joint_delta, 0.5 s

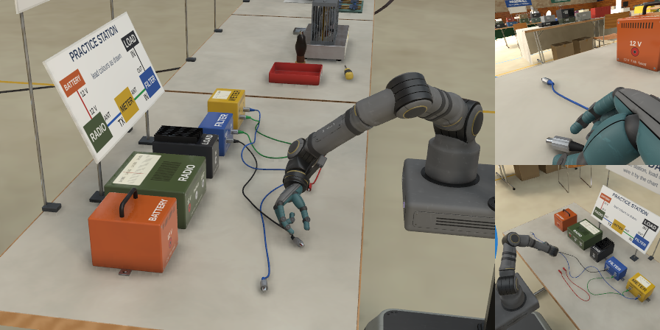R joints 119 -59 129 105 -61 -82 112, 425 314 32, -49 62 -62, 79 61 -1, 17, tips 13 19 105, 13 60 106, 6 37 62. Torso joints 439. Base. Camera 293 1726 821, 16 -90 -41, -98 -18 1

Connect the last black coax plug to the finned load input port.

R513454528445521511500501t500500500i499501499m500500500
